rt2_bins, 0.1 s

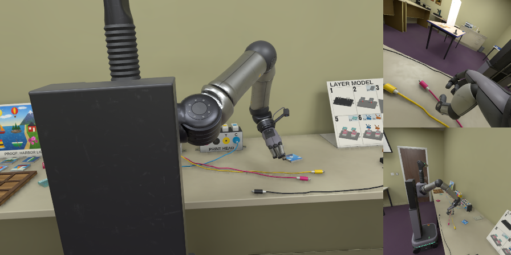R 342 -452 70, -8 -41 -91, -98 19 0, 9, tips 15 24 91, 15 54 91, 5 36 62, -9 34 56. Base. Camera -618 -148 490, 96 1 -29, -1 -100 -6

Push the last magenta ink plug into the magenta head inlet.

0 124 125 123 127 128 123 227 128 128 128 128 128 128 128 128 128 128 128 128 128 128 128
